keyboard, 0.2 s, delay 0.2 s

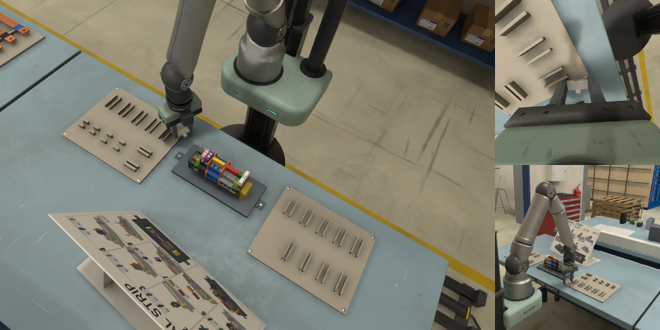R -98 827 589, 0 100 0, 81 0 59, 39. Base. Camera 840, 10 86 50, 99 -12 0

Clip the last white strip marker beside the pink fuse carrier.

> d3 r15 s8 k2 e4 x10
